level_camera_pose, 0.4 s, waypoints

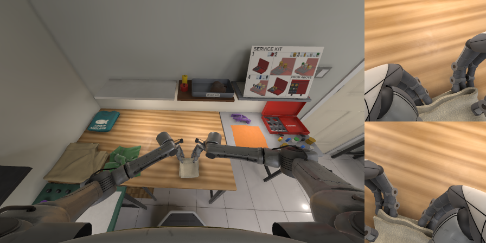R 79 785 361, -42 75 -51, 1 57 82, 30, tips 15 27 134, 25 74 135, 7 74 136, -11 74 131. L -1 787 359, 40 75 -53, -2 -57 -82, 30, tips 15 -28 135, 25 -74 135, 6 -74 135, -11 -74 131. Base. Head 0 48. Camera 837, 0 75 67, 100 0 0
R520696340458575449501557582030t500500500i500500500m500500500r500500500 L500697340540575447498443418030t500500500i500500500m500500500r500500500 B500500500 E500500

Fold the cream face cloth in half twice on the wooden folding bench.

R520695345458575448501557582030i500501500m500500499 L500695345540575447498443418030i500499500
